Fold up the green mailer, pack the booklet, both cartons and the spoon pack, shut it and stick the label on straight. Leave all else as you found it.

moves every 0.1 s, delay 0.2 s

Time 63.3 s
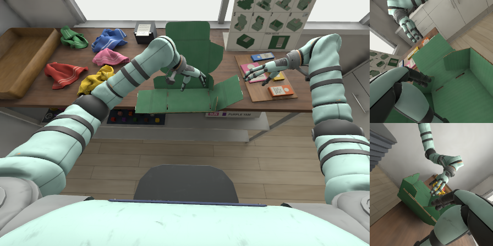C566 R569600345473596499404473499080t513490603i518588604m503589605e604583279 L505606343509599493406506467081t513510603i518411604m503411606e420583296 E502555

R437495495500502486500 L460494497485471487500
R438500496500502490500 L460495496485471487500
R438504497500502495500 L460495496485472486500e469511468
R438508497500502498500 L460495496485472486500e472510467
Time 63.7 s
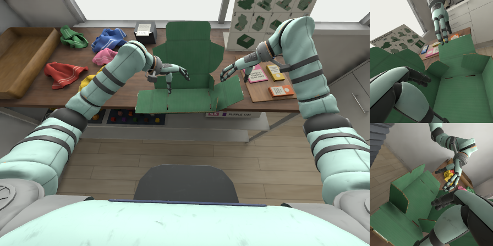C566 R540598343498600500400498502080t513489603i518588605m503589605e596582286 L486603342539590480436511424081t513510603i518411604m504410605e403587284 E502555

R439511498 L460496496485472487500e474506467
R442512498500501501500 L461496495485472487500
R447515497e460511505 L462496495486472487500
R460522498501501501500e466515499 L464497496486474487500
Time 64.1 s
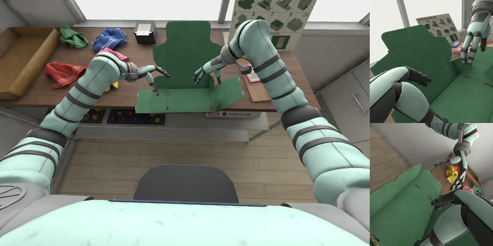C566 R514603343501600500400501505080t513489603i518588605m503589605e580585292 L469601340565575484476500403081t513510603i518411604m504410605e391590268 E502555

R475530498 L467500500486476487500
R488538499 L475509508487483489500
R497542499 L484519515488491490500
R501538499 L492529525489499491500
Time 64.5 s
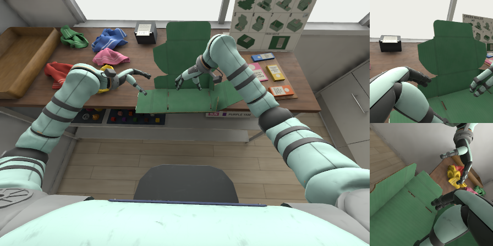C566 R501616343500600500400500506080t513489603i518588605m503589605e570592290 L455602341581558496509481402081t513510603i518411604m504410605e385590258 E502555

R501532499 L497536532491504492500e526512526
R500524499 L500540534492507492500e534512533
R500515499500500500500 L502538532493508493500e537507537
R502512498 L503523519496505496500
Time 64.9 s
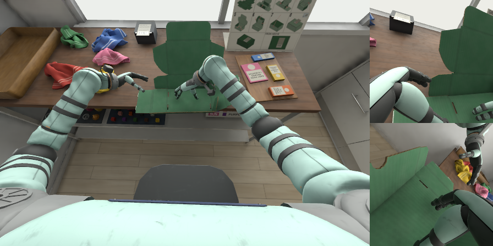C566 R501629342500600500400500506080t513489603i518588605m503589605e567597286 L452615352588546486503466406081t513510603i518411604m504410605e395595267 E502555

hold
Rm500501502
L500499501
L503499500
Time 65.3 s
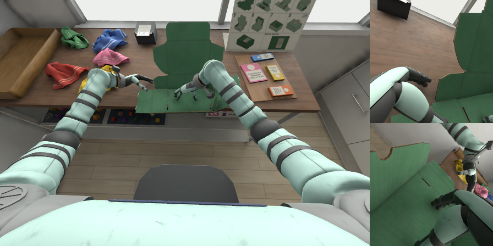C566 R501630343497600501400497506080t512489603i518588604m503589604e567598286 L453623360589540479495462408081t513510603i518411604m504410605e401596274 E502555

Rm501501503 L514500497
L523500493
Rt501501501 L519497487500499500500
L511492481500497500500
